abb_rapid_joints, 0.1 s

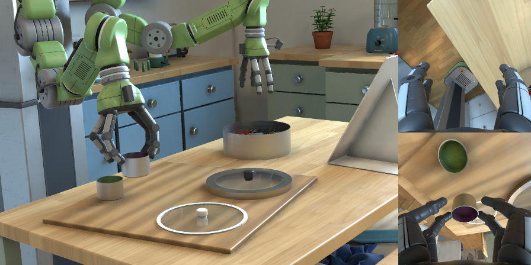R joints 29 -2 36 90 131 133 42, 491 -427 113, 27 -15 -95, 50 87 0, 60, tips 18 -38 139, 18 38 139, -18 33 148, -18 -33 148. L joints 25 -24 81 57 118 151 -134, 431 360 127, -1 0 -100, 69 -73 0, 126, tips 18 74 147, 18 -74 147, -18 -74 147, -18 74 147. Torso joints 779. Base. Camera 1224 -1503 446, -46 86 -22, 89 46 -5
T_ROB_R: MoveAbsJ [29.2,-2.5,35.8,89.8,131.2,132.6,41.8], vmax, fine, tool0;
T_ROB_R: g_MoveTo 60.2;
T_ROB_R: Set_thumb [18.4,-38.4,139.0];
T_ROB_R: Set_index [18.4,37.8,138.6];
T_ROB_R: Set_middle [-18.4,33.1,147.8];
T_ROB_R: Set_ring [-18.4,-33.2,147.7];
T_ROB_L: MoveAbsJ [24.8,-24.0,81.1,56.6,117.5,150.6,-133.7], vmax, fine, tool0;
T_ROB_L: g_MoveTo 126.1;
T_ROB_L: Set_thumb [18.4,74.0,146.6];
T_ROB_L: Set_index [18.4,-74.1,146.5];
T_ROB_L: Set_middle [-18.4,-74.1,146.5];
T_ROB_L: Set_ring [-18.4,74.1,146.5];
Set_torso [778.9];
Set_base [0.0,0.0,0.0];

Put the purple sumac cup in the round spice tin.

T_ROB_R: MoveAbsJ [29.2,-2.4,36.2,89.6,130.8,133.2,41.3], vmax, fine, tool0;
T_ROB_R: g_MoveTo 60.3;
T_ROB_R: Set_index [18.4,38.1,138.6];
T_ROB_R: Set_middle [-18.4,25.0,146.7];
T_ROB_R: Set_ring [-18.4,-24.2,146.3];
Set_base [0.1,0.1,0.0];
